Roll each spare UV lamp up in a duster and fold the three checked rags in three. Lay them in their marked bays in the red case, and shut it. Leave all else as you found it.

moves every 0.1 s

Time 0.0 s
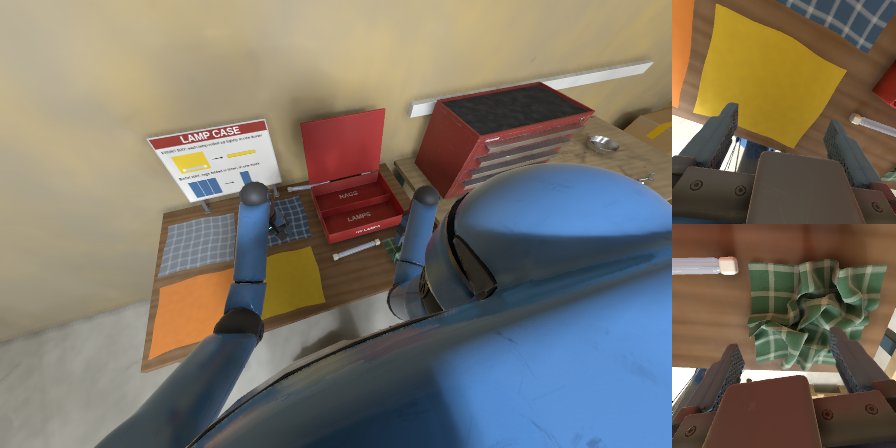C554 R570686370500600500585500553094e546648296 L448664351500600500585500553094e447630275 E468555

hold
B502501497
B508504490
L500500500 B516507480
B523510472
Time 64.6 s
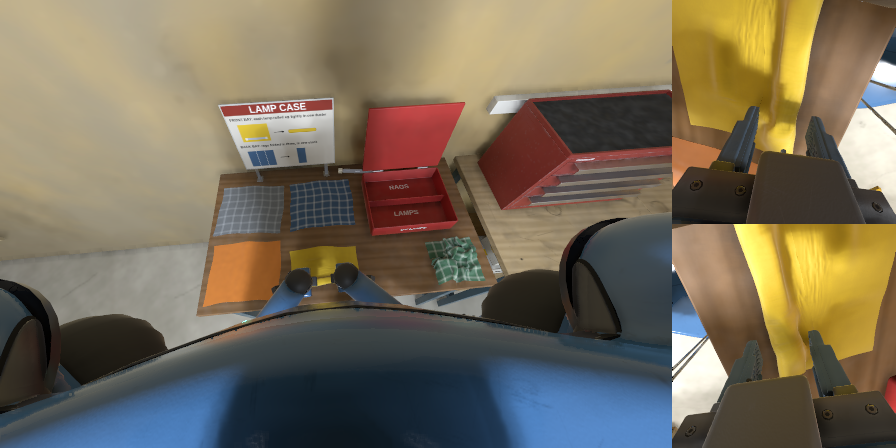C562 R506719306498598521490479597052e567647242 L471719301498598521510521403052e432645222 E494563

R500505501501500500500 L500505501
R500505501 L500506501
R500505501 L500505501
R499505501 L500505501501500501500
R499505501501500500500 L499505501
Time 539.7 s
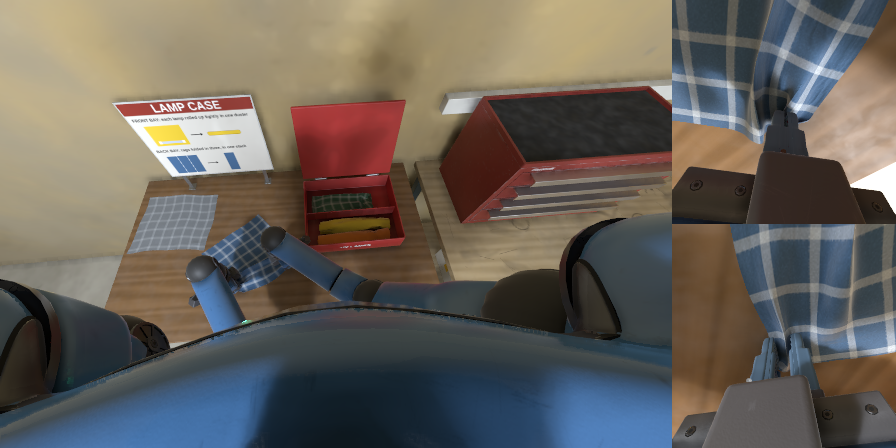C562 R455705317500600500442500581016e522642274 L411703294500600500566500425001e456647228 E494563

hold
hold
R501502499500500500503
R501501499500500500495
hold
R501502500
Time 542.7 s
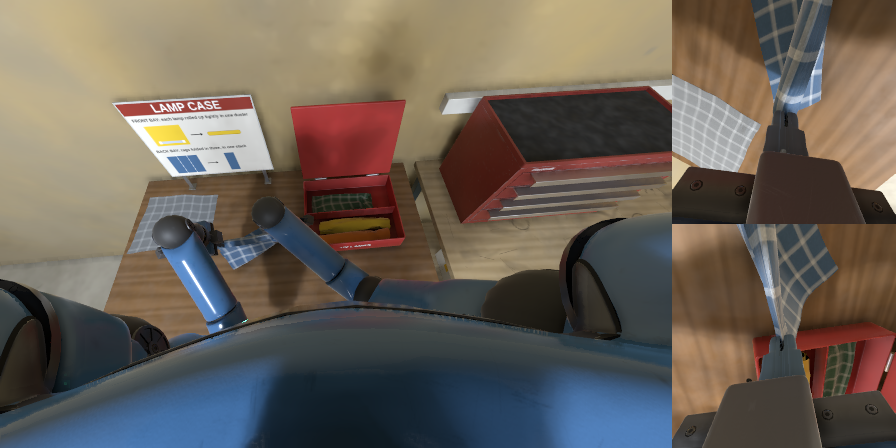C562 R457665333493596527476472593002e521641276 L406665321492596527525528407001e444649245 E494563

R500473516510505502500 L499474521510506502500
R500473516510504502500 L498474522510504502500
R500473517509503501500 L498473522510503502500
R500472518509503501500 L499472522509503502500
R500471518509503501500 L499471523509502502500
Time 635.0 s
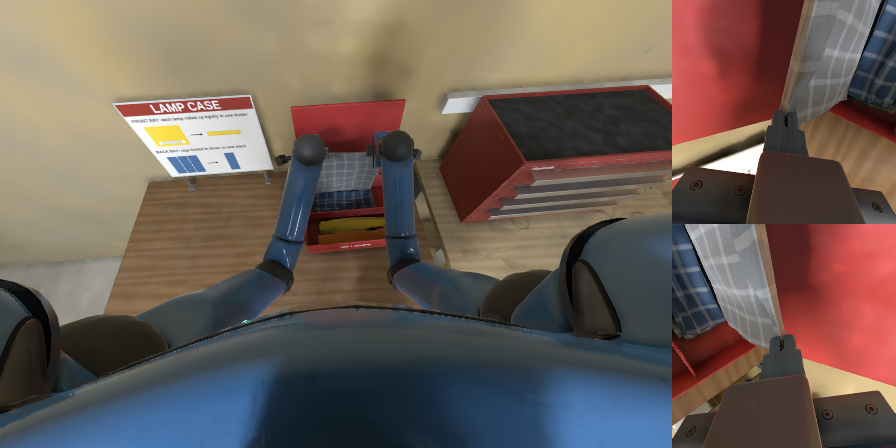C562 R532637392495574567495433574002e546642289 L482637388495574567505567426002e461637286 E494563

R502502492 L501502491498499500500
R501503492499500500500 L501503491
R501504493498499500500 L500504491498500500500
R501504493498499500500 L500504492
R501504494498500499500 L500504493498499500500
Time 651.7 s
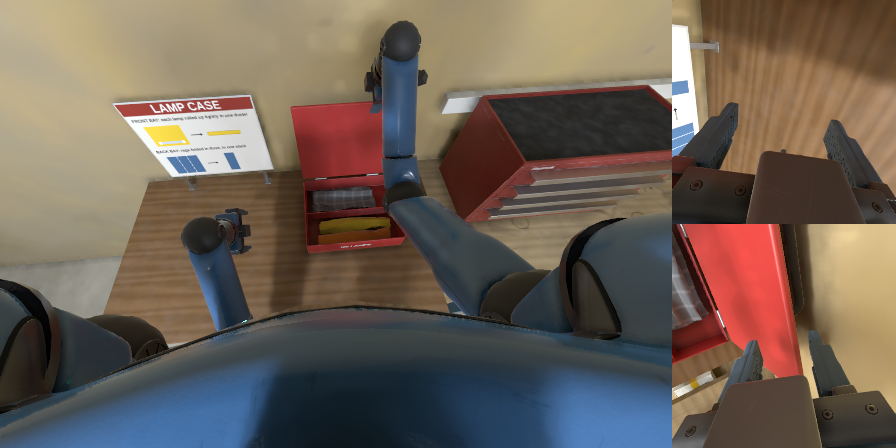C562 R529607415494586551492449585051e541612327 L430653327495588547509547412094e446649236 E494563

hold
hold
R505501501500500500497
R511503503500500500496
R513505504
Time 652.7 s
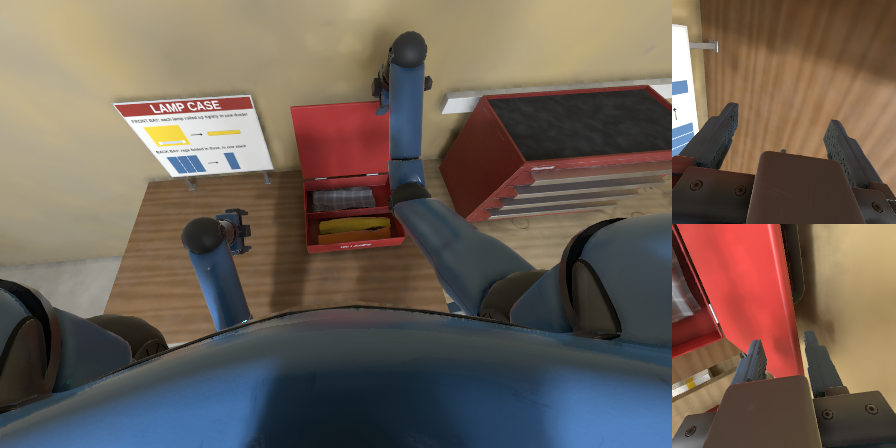C562 R535614419494586551492449586043e544613327 L430653327495588546509547412094e446649236 E494563

R499511507
R500509506
R500505503
hold
hold
R500500499500500500494
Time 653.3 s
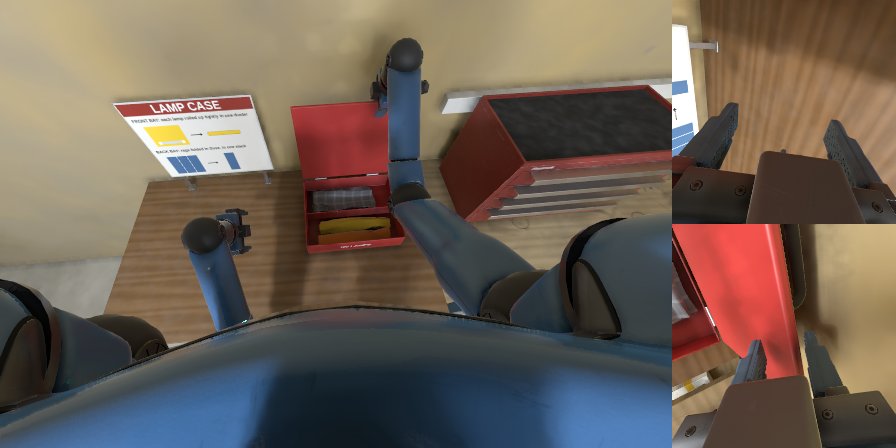C562 R534617421494586551492449585043e544613326 L430653327495588546509547412094e446649236 E494563

R500500497
R500499495501500500500
R501498495
R501499494
R501499494
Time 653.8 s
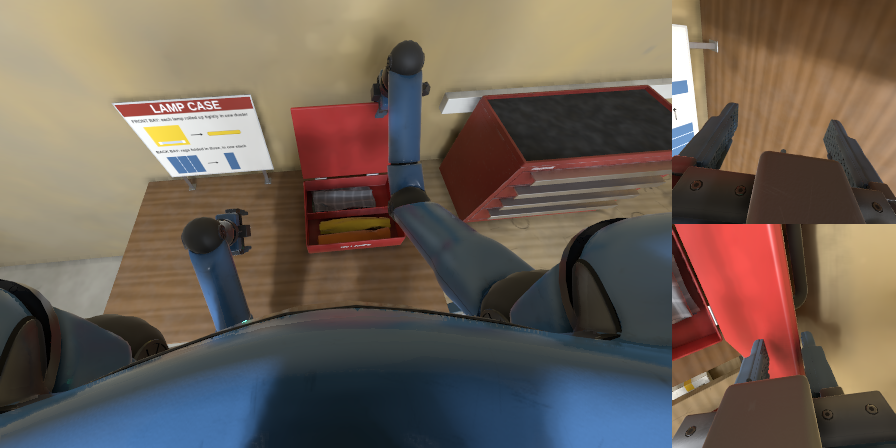C562 R535617418494585552492448585037e545615325 L430653327495588546509547412094e446649236 E494563

R501499494501500500500
R501500494
R501500494
R501500494500500500497
R501500494
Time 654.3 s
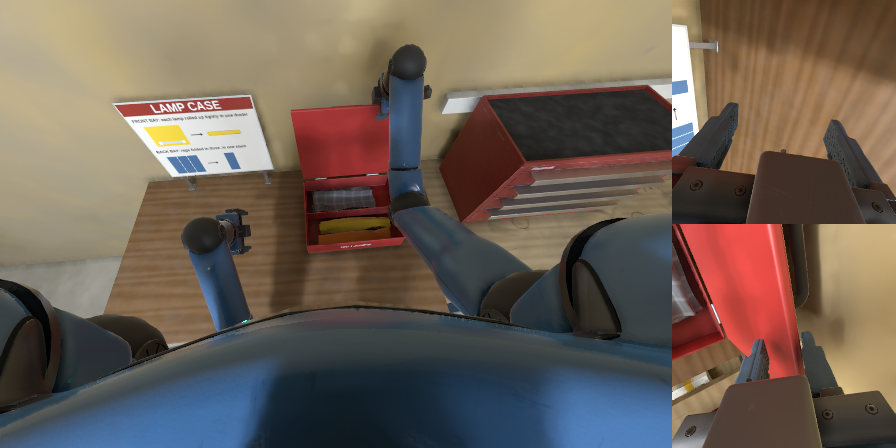C562 R535616415494585553492447584037e545618323 L430653327495588546509547412094e446649236 E494563

R501500495
R500500495500500500500
R500500494
R500500494
R501499494501500500500
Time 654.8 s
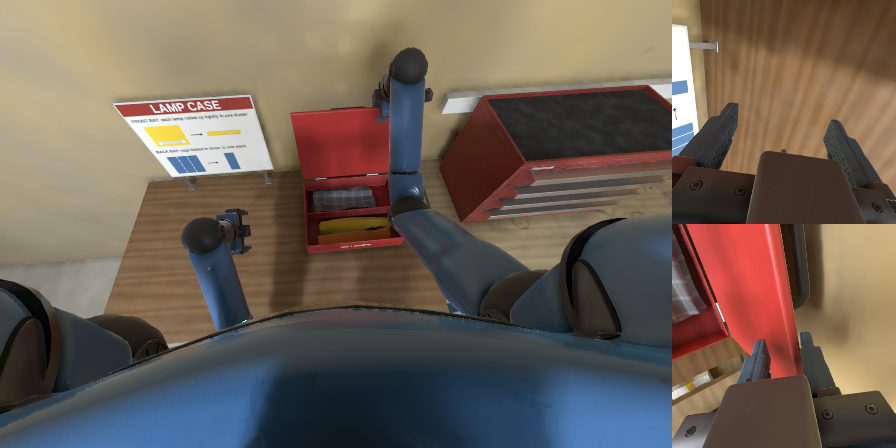C562 R535616412494584554492446584034e545619322 L430653327495588546509547412094e446649236 E494563

R501499494
R501500494
R501500494
R501500495500500500497
R500500495501500500500
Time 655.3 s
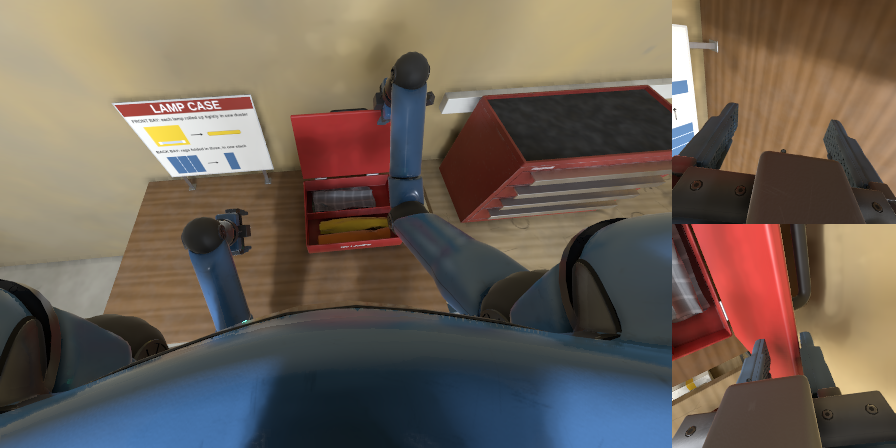C562 R536616409494584554492445583034e545621320 L430653327495588546509547412094e446649236 E494563

R500500494
R501500494
R501500494
R501500494
R500500495501500500500
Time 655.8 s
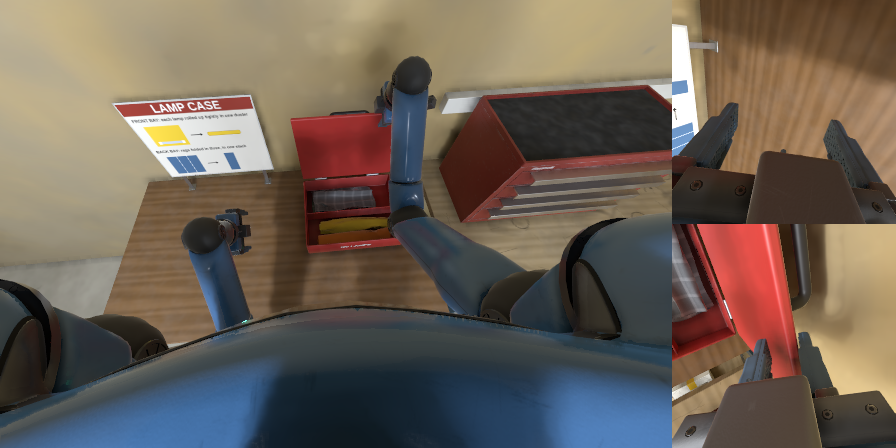C562 R536616406494583555492445583032e545623318 L430653327495588546509547412094e446649236 E494563

R500500495
R501500494
R501500494
R501500495501500501500
R501500495
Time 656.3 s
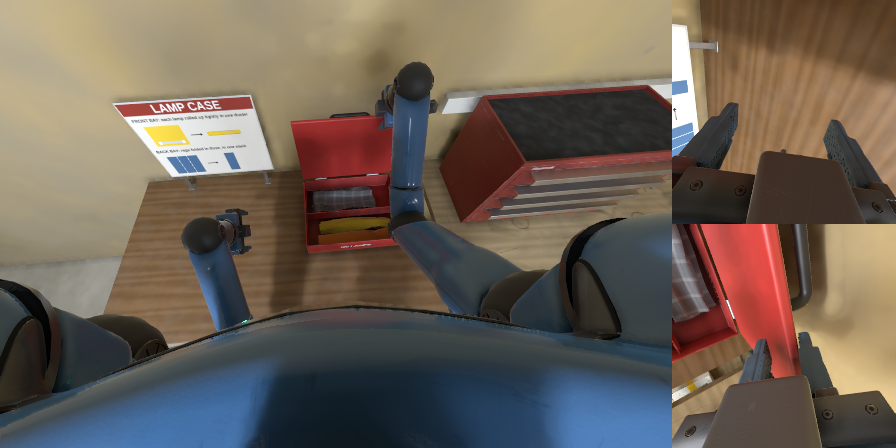C562 R536616403493582557492443582032e546625315 L430653327495588546509547412094e447649236 E494563

R501501494500500500497
R500501494500500500497
R500501494501500500500
R500500494
R501500494
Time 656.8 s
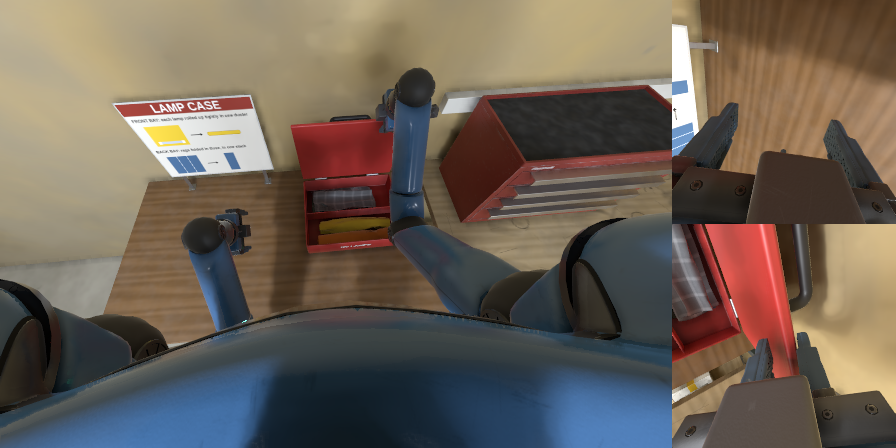C562 R536617400494582557492442581029e546628313 L430653327495588546509547412094e446649236 E494563

R501501495
R501501495501500500500
R501501494
R500501494
R500500495
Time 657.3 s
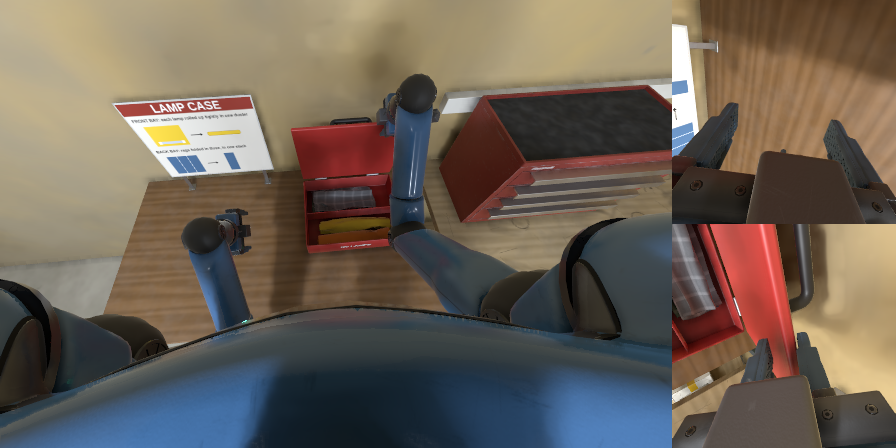C562 R537617397494581558492441581029e546629311 L430653327495588546509547412094e446649236 E494563

R501501495501500500500
R501501494
R501501494
R500500495
R500501495501500500500
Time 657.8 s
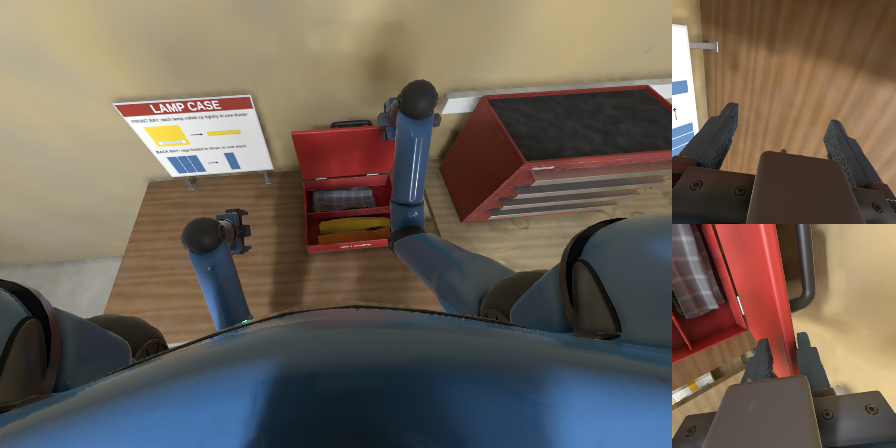C562 R537618394494580559492440580029e546631308 L430653327495588546509547412094e446649236 E494563

R501501494
R501501495
hold
hold
hold
R500501495
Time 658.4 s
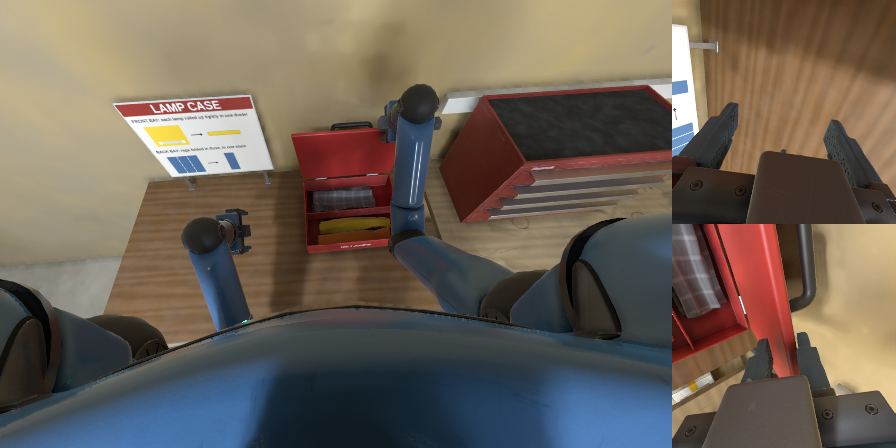C562 R537618393494580560492440580029e546632307 L430653327495588546509547412094e446649236 E494563

R501502489501500500500
R501504486
R502504485501500500497
R502505484
R502506484501500501496
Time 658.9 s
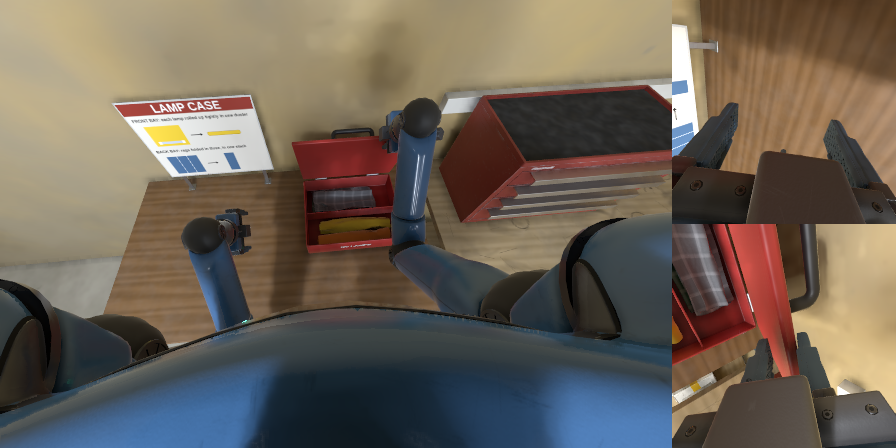C562 R538620386494579561492439579029e547636301 L430653327495588546509547412094e446649236 E494563

R502507483
R502508482501500500500
R502508482
R502509481501500500497
R502510481502500500500
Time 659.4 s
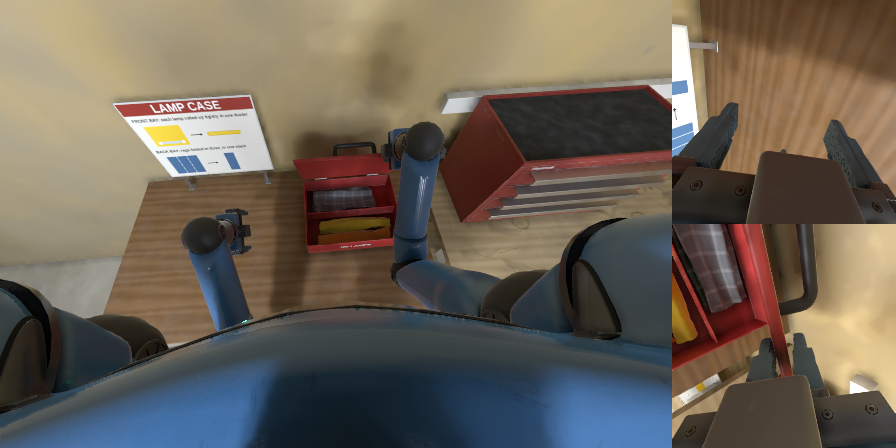C562 R539625375493578563492437577022e548642290 L430653327495588546509547412094e446649236 E494563

R502511481
R502512482501500500500
R502512482
R502513482501500500500
R501514482502500500500
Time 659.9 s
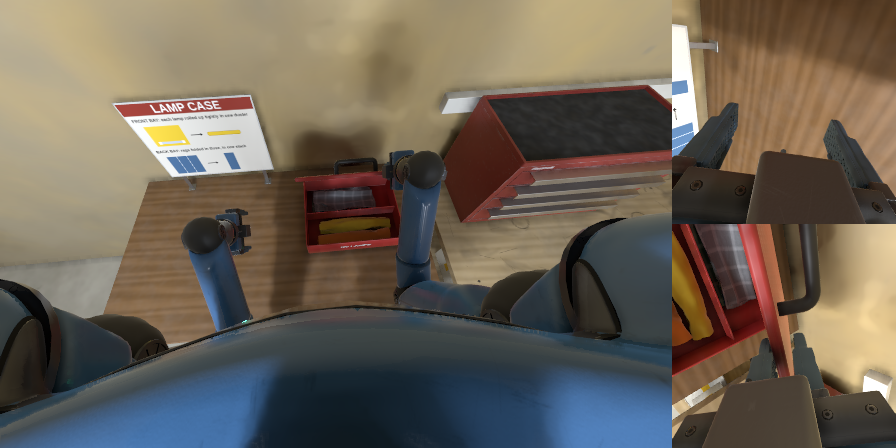C562 R540631365493576565492435576022e550647275 L430653327495588546509547412094e446649236 E494563

R501515483
R502515483501500501500
R502516484501500501500
R502516485502500500503
R502516486
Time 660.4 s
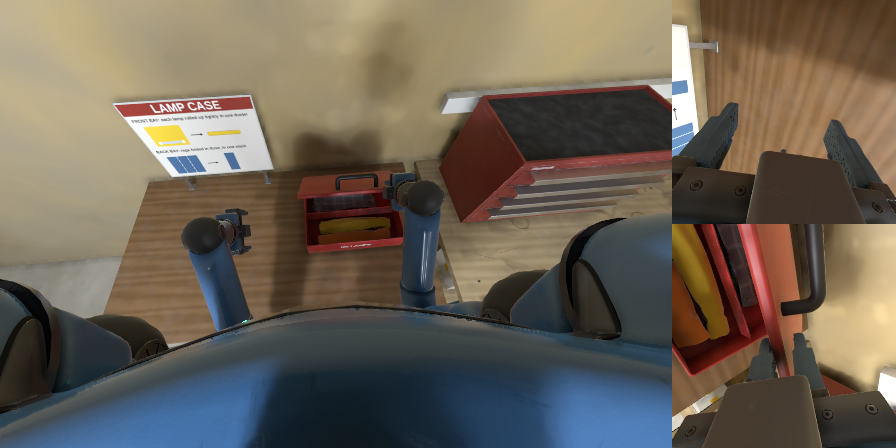C562 R541640356493574567493433574022e552649257 L430653327495588546509547412094e446649236 E494563

R501516487501500500500
R501515488
R501515489501500500500
R501515490
R501515490501500500503
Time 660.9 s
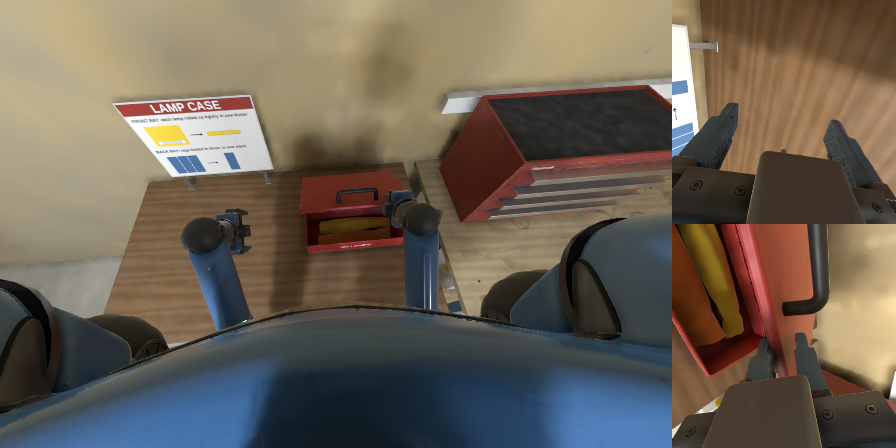C562 R542649350493573568493432573025e553648242 L430653327495588546509547412094e446649236 E494563

R501514491
R501514492
R501513493
R501511495501500500500
R500506497
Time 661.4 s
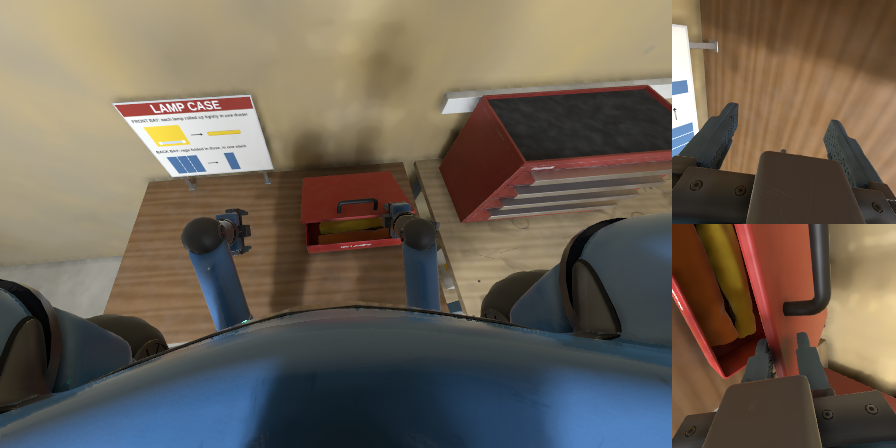C562 R542656346493572569493431572028e555646232 L430653327495588546509547412094e446649236 E494563

hold
hold
hold
R500501499
R500504497500500501503
R501506496
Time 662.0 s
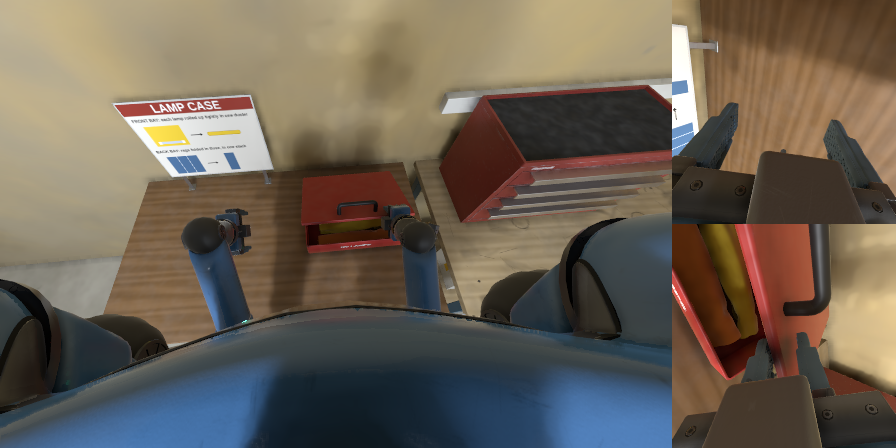C562 R542658345492572569493430571028e555646230 L430653327495588546509547412094e446649236 E494563

R501508497500500500500
R500509497
R500510496
R500511497
R501512497501500500504
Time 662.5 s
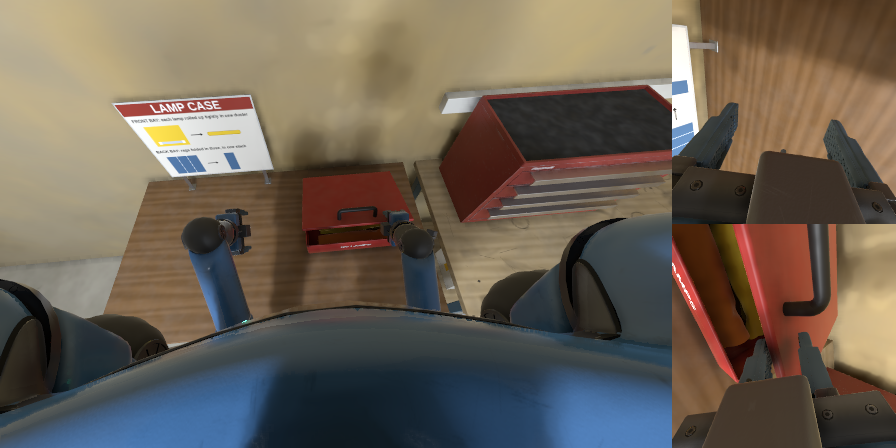C562 R542663343492572569493430572031e555644226 L430653327495588546509547412094e446649236 E494563

R501512497
R500512497
R500512497
R500512498500500500503
R500512498
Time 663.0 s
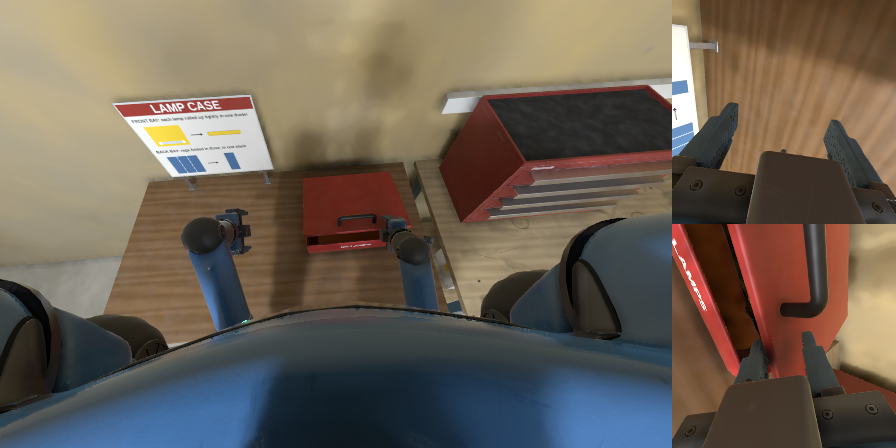C562 R543670341492571570493430571039e556643222 L430653327495588546509547412094e446649236 E494563

R500512498
R500511499
R500511499
R500510500501500500500
R500509500501500500503
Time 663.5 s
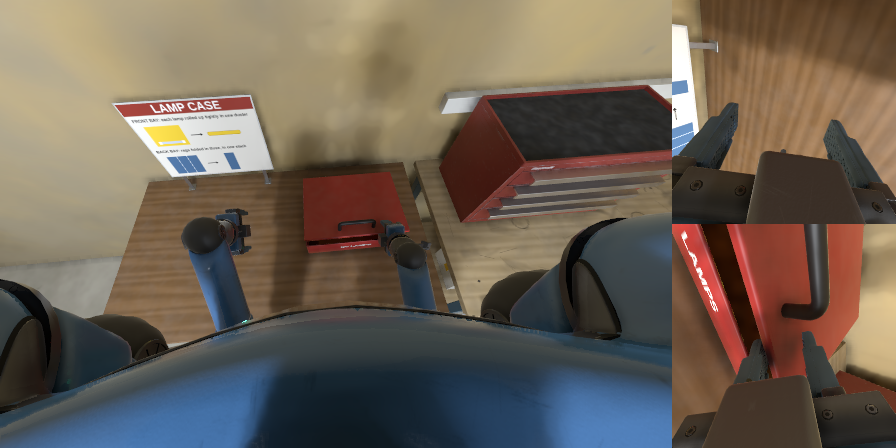C562 R543677340492571570493430571039e556642220 L430653327495588546509547412094e446649237 E494563

R500507500
R500506501
R500504501
hold
hold
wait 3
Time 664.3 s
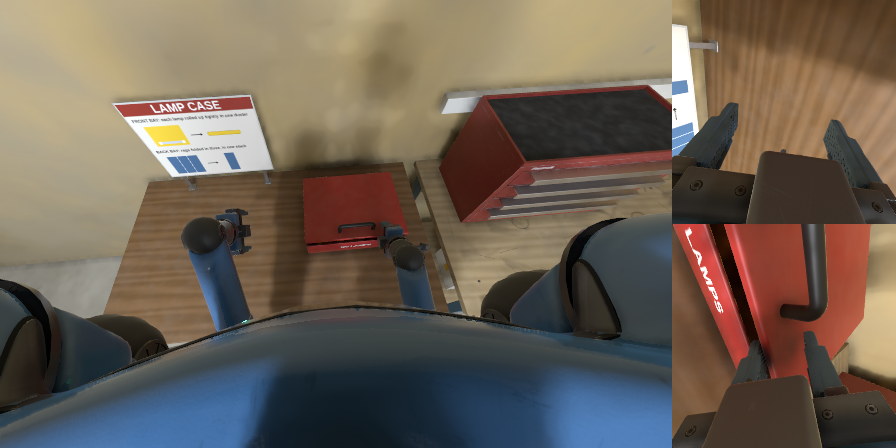C562 R543680340492571570493429570042e556642220 L430653327495588546509547412094e446649236 E494563

R500501500
R500502500
R500502499
R500502499
R500503498
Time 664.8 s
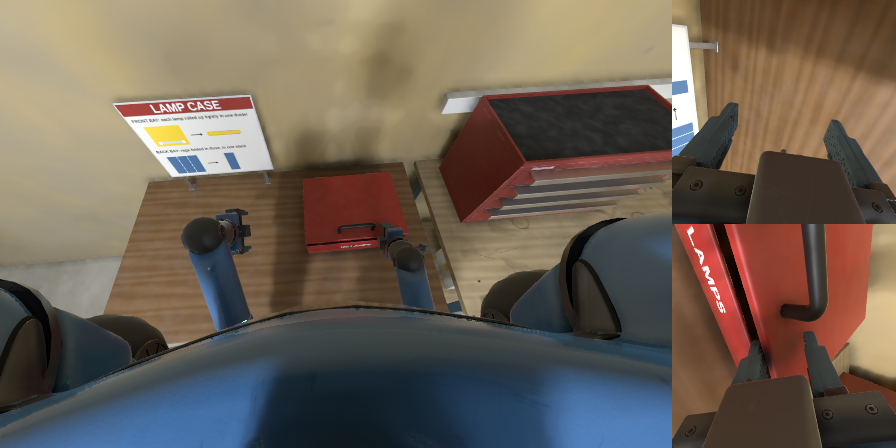C562 R543681340492571570493429570042e556642219 L430653327495588546509547412094e446649236 E494563

R500502498
R500502498
R500502498
R501503498
R501503497
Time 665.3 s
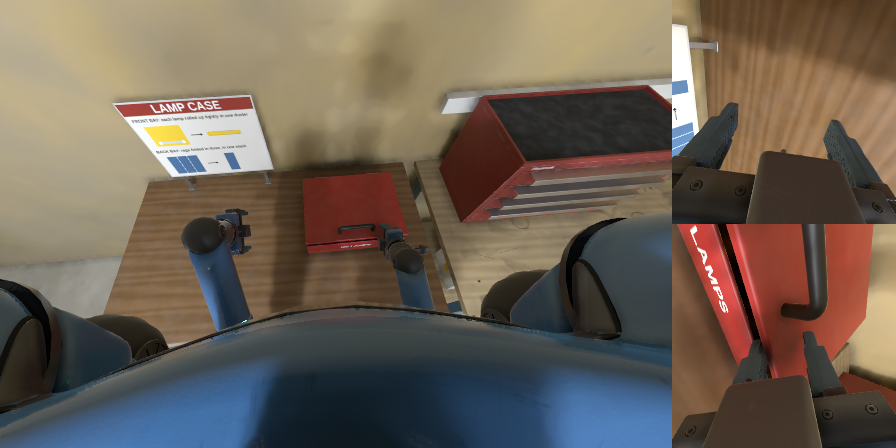C562 R543682339492570571493428570041e556641218 L430653327495588546509547412094e447649236 E494563

R501504496
R501505495
R500500500499500500500
hold
hold
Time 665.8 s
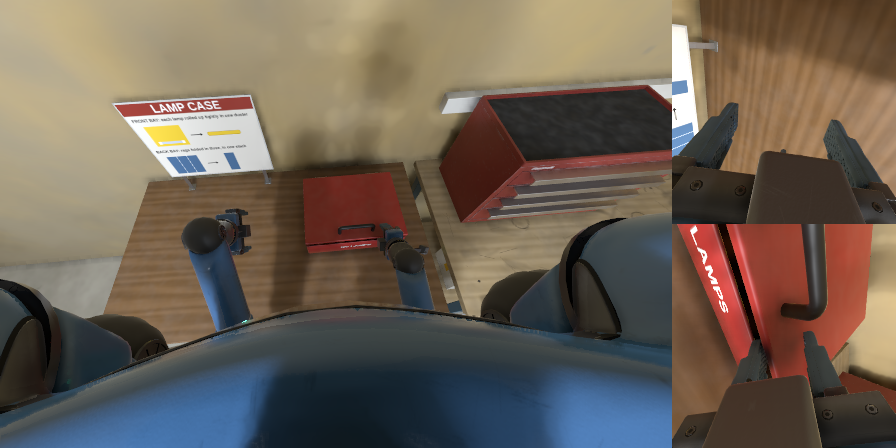C562 R543681339492570571493428569042e556641218 L430653327495588546509547412094e446649236 E494563

hold
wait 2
R501501499499500500500
R501501499498500500500
R501500498
R500501497
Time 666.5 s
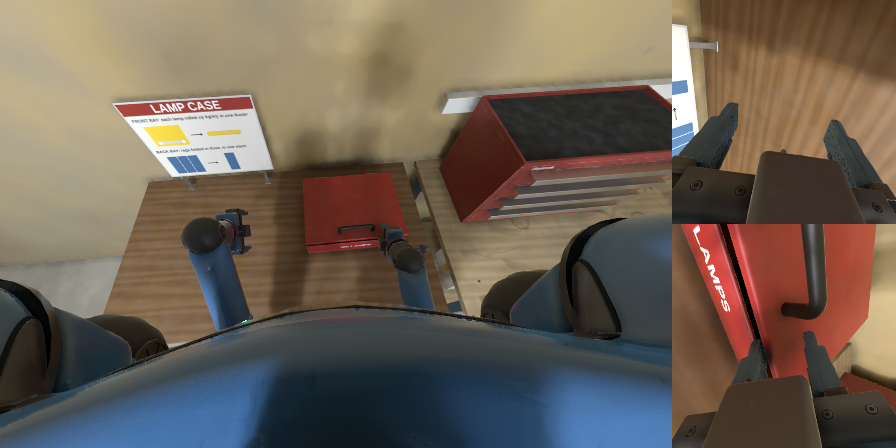C562 R543682339492571570493430571042e556641218 L430653327495588546509547412094e447649236 E494563

R500501498
R500500499
R500500499
R500501499
R500501499
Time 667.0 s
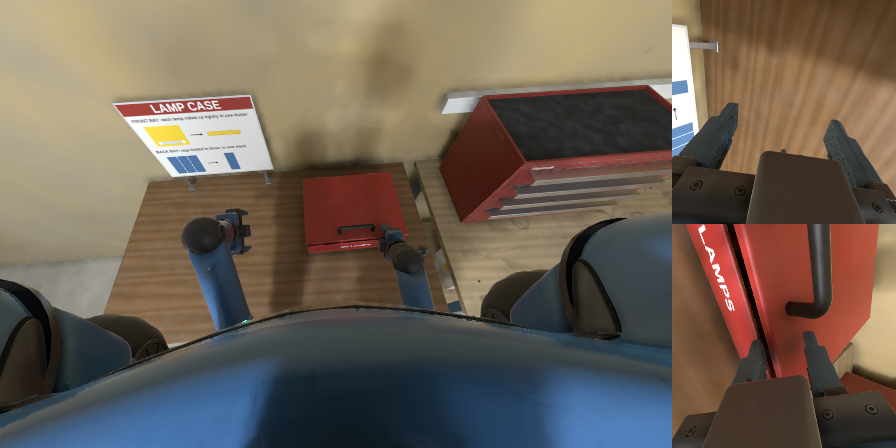C562 R543682338492571570493430571042e556641218 L430653327495588546509547412094e446649236 E494563

R500501498
R501501498
hold
R500501499
R500501498
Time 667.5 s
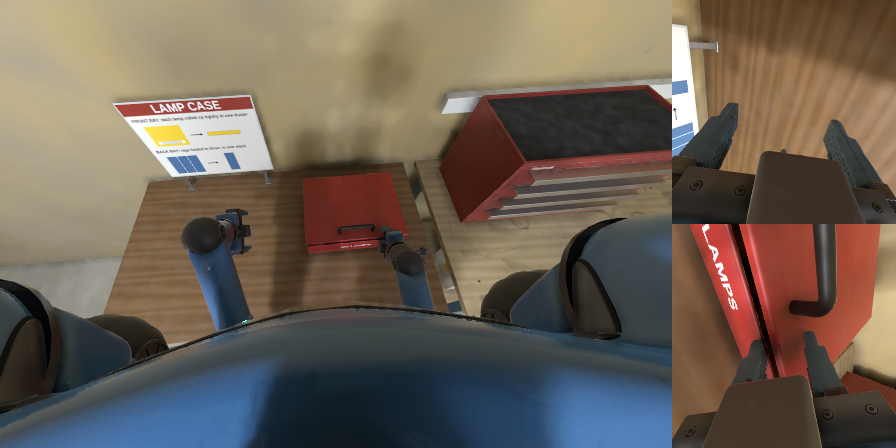C562 R543683337492571570493430571042e556641217 L430653327495588546509547412094e446649236 E494563

R500501498
R500501498
hold
R500501499
R500501499
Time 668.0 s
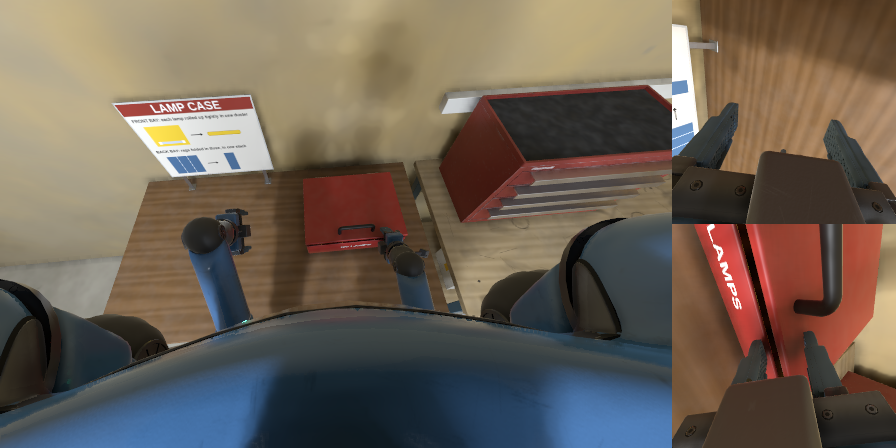C562 R543684336492571570493430571042e556640216 L430653327495588546509547412094e446649236 E494563

R500501498
R500500497
R500500497
R501500497
hold
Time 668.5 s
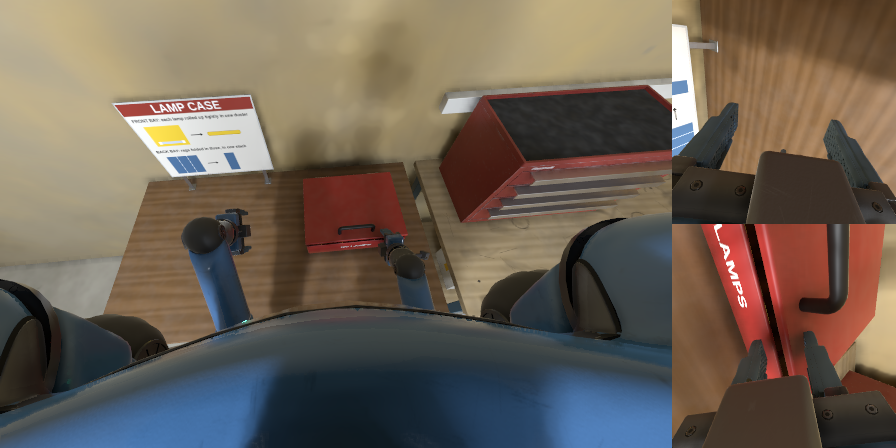C562 R543684335492571570493430571042e556640215 L430653327495588546509547412094e446649236 E494563

hold
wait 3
R499500500
hold
hold
R500499500499500500497
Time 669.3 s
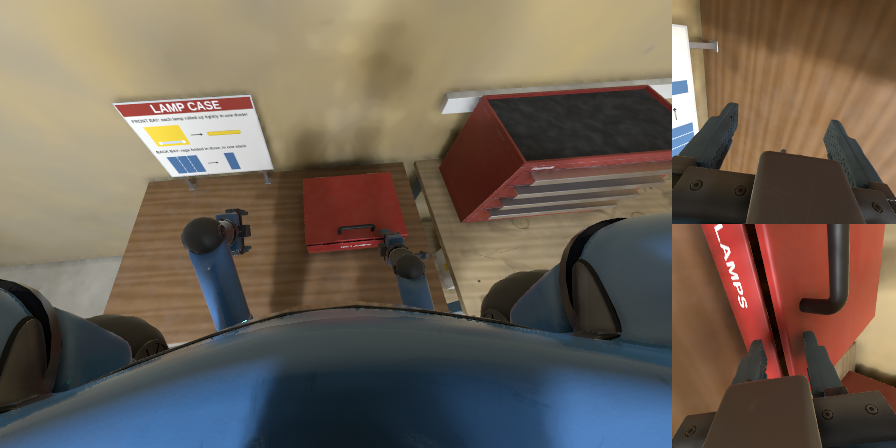C562 R543684335492571570493430571042e557640215 L430653327495588546509547412094e446649236 E494563

R499491499497500500500
R498483498495500500500
R498482498493500499500
R499486500492500499486
R499490502490500499500
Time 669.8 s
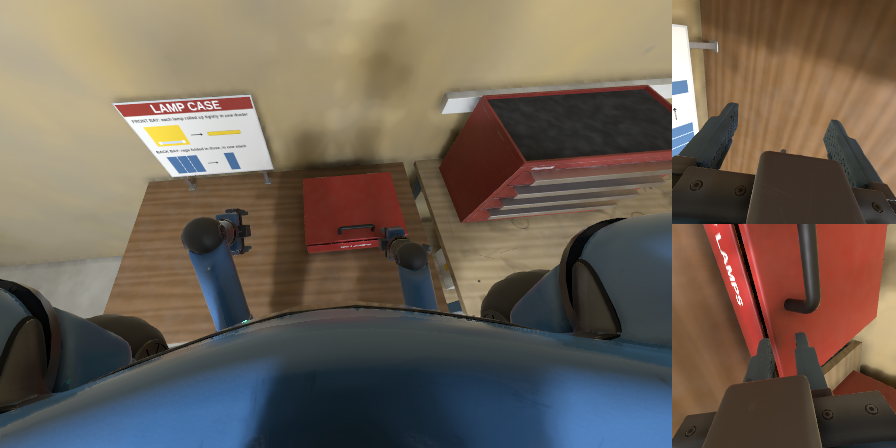C562 R542676335493579561492439579025e557642219 L430653327495588546509547412094e446649236 E494563

R499493505488500499490
R499495507487500498500
R499497507486500498494
R499499506486500499500
R500501505487500499500
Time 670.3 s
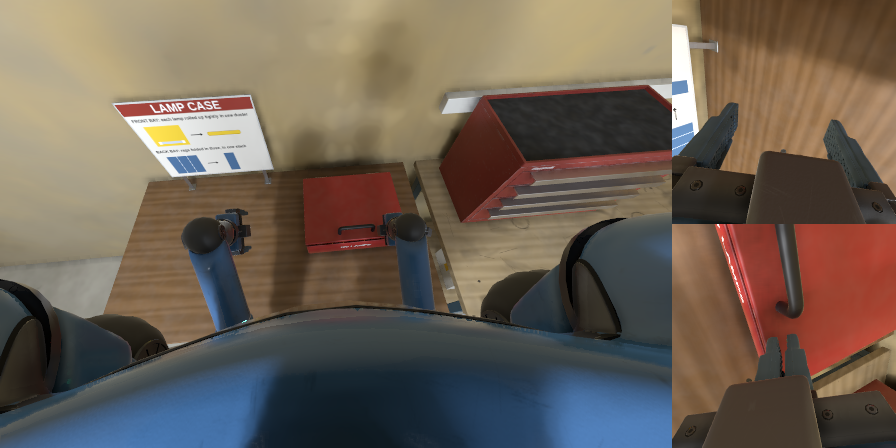C562 R542675338495592539491461592008e554648238 L430653326495588546509547412094e446649236 E494563

R500503504487500498500
R500504503488500498500
R500506503489500499500
R500508502489500499492
R500508502491500499500
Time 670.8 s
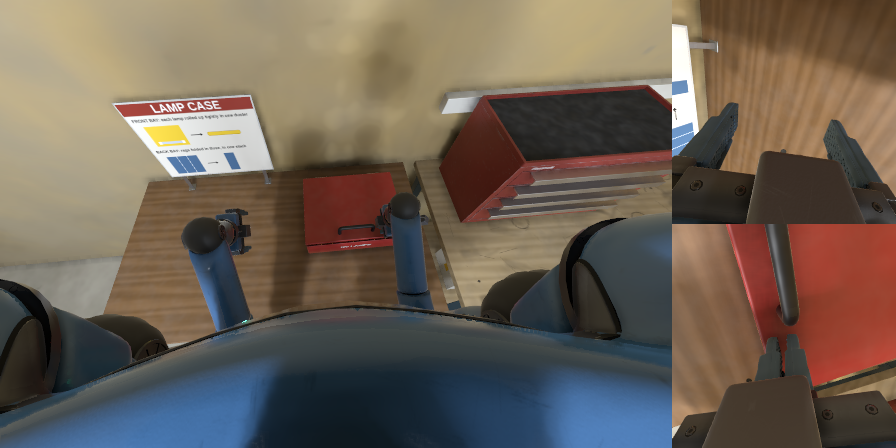C562 R542678339498598518490482598008e552649254 L430653327495588546509547412094e446649236 E494563

R499507502493500499500
R500504500496500500500
hold
R500500499500500500500
hold
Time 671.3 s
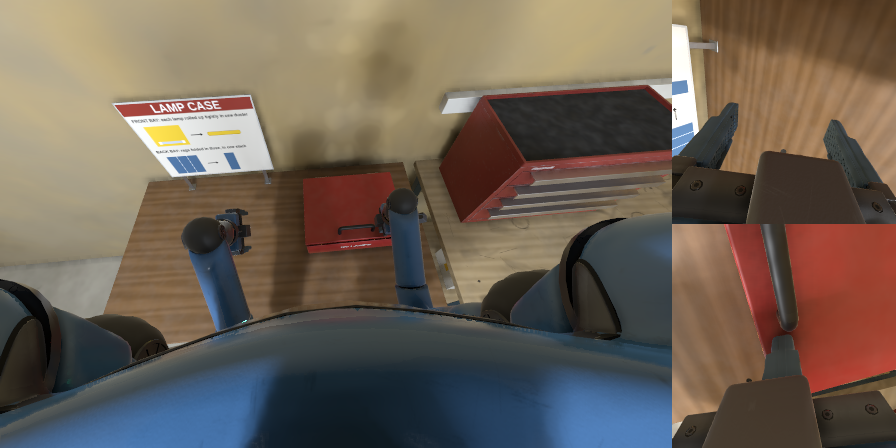C562 R542680340498599513490487599000e552649258 L430653327495588546509547412094e446649236 E494563

hold
hold
hold
R500499500
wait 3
R500501500
R500502500
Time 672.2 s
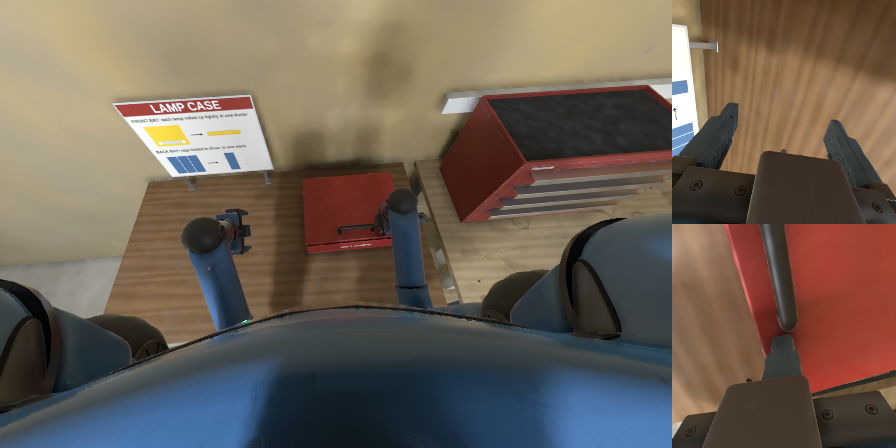C562 R542680340498599513490487599000e552649257 L430653327495588546509547412094e446649236 E494563

R500503500
R500503500
R500503500
R500504500
R500504500
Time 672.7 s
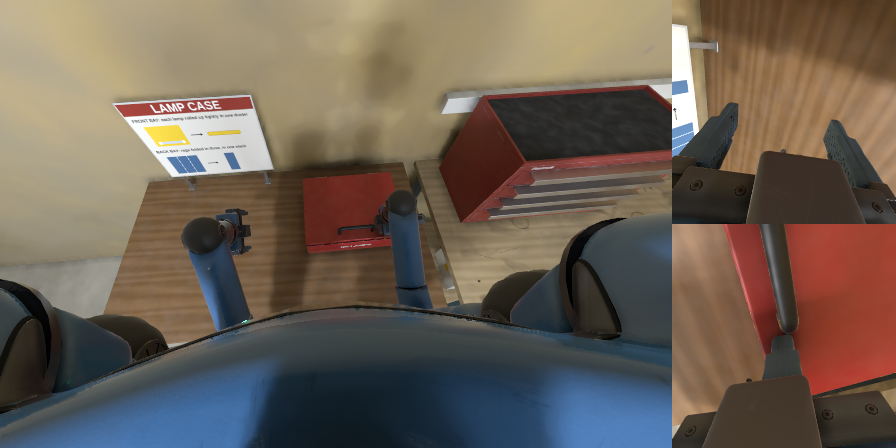C562 R542681340498599513490487599000e552649257 L430653327495588546509547412094e446649236 E494563

R500504500
R500505500
R500504500
R500503500
R500502500
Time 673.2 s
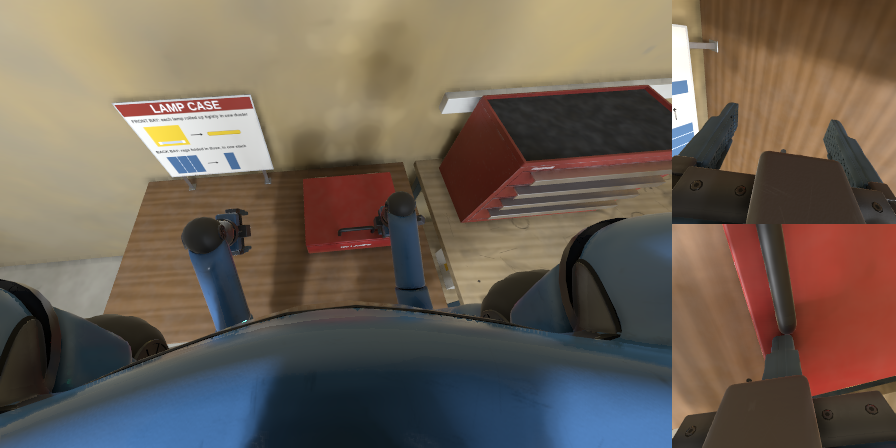C562 R542683340498599513490487599000e552649256 L430653327495588546509547412094e446649236 E494563

R500503500
R500505500
R500506500
R500507500
R500509500
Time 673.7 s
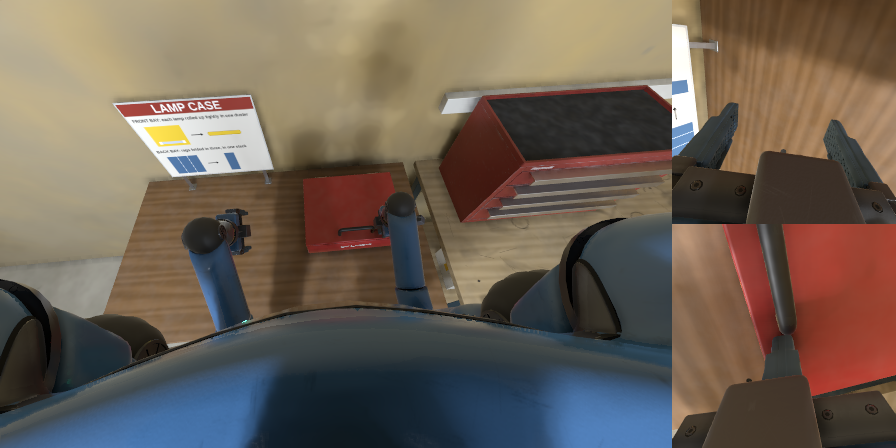C562 R542684340499599514490486599000e552649257 L430653327495588547509547412094e447649237 E494563

R500510500
R500512500
R500513500
R500501501
hold
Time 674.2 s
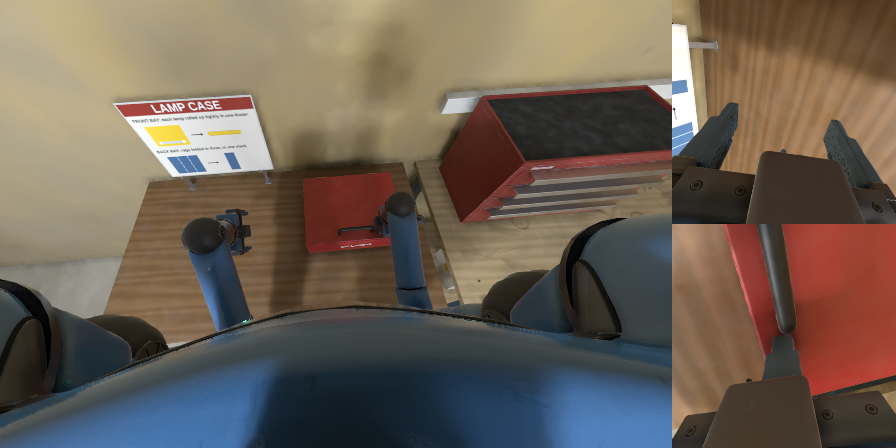C562 R542683340499599513490487599000e552649257 L430653327495588546509547412094e446649236 E494563

hold
hold
hold
hold
R501491500502500500512
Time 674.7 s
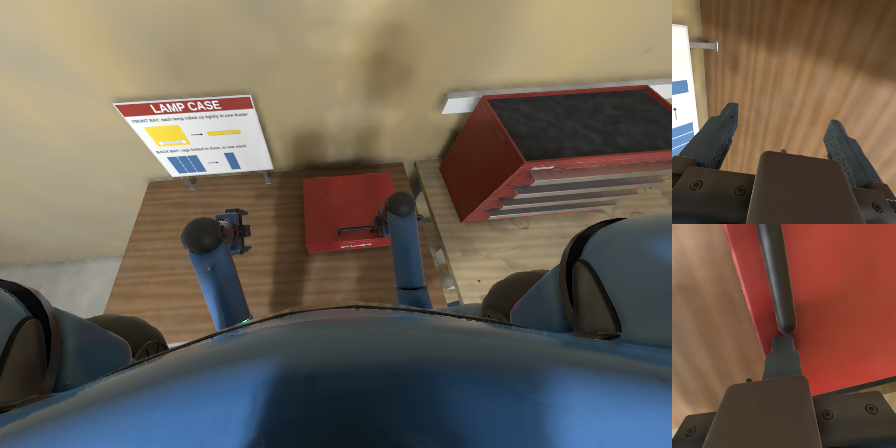C562 R542683340499599513490487599000e552649257 L430653327495588546509547412094e446649237 E494563

R502480499504500500532
R503472499507500501500
R506468499509500501540
R510466500511500501540
R514466501512500501540
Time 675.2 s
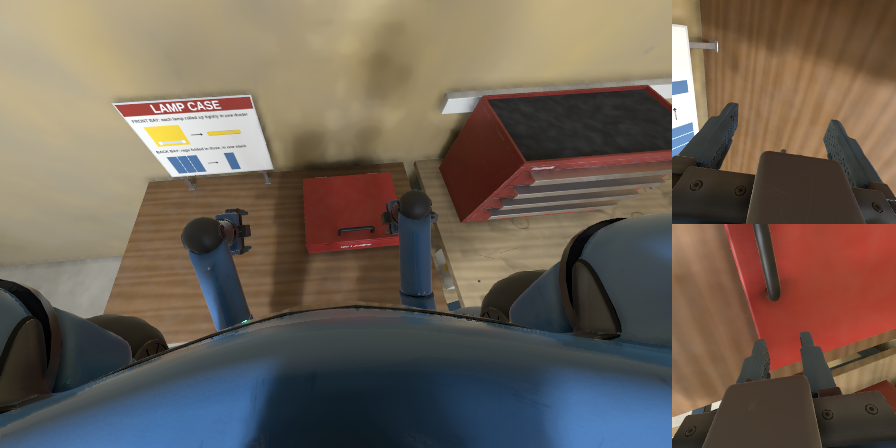C562 R545666340497596529490470595042e552649253 L430653327495588546509547412094e446649237 E494563

R518468502512500501540
R520471503511500501540
R519475503510500501530
R517480503508500501500
R510489502505500500500
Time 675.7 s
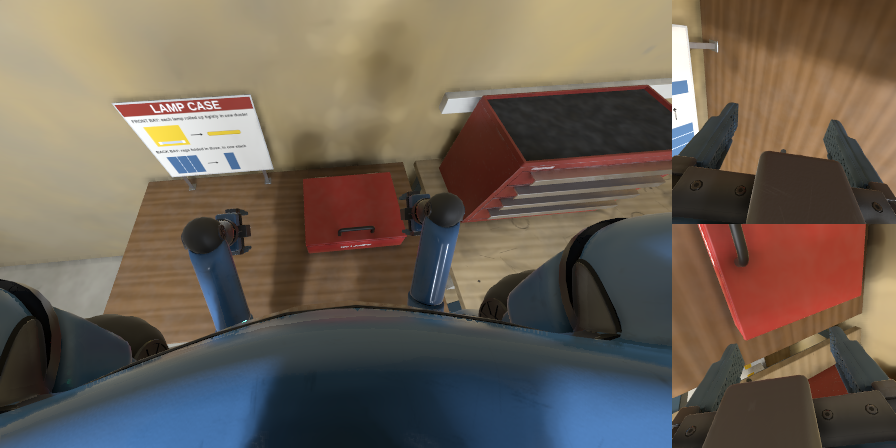C562 R555653341495588546491453588094e552649250 L430653327495588546509547412094e446649236 E494563

hold
R500500500
hold
hold
hold
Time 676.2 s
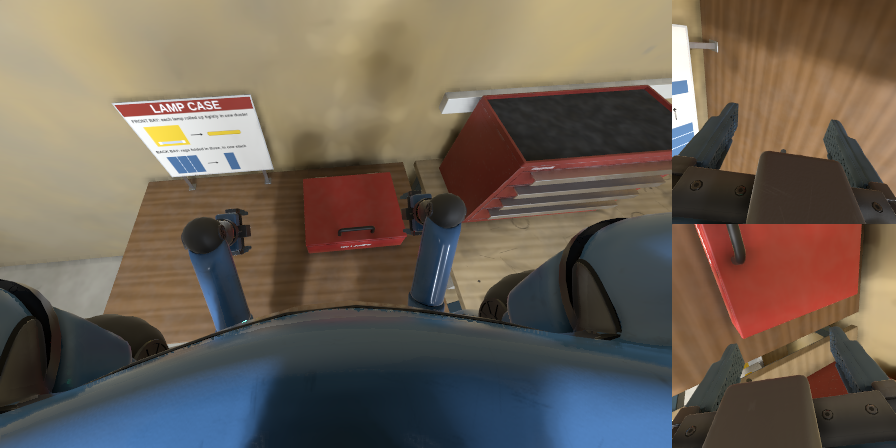C562 R555652341495588547491453588094e552649250 L430653327495588546509547412094e446649236 E494563

hold
hold
hold
hold
hold
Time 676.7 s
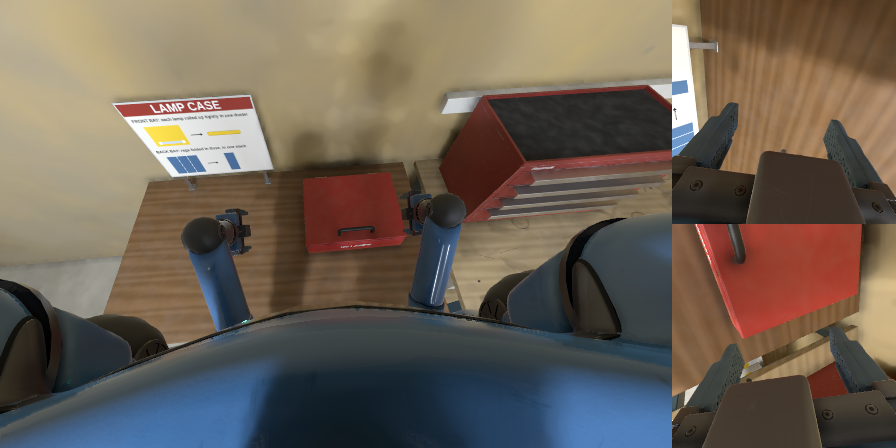C562 R555652341495588547491453588094e552649250 L430653327495588546509547412094e446649236 E494563

done
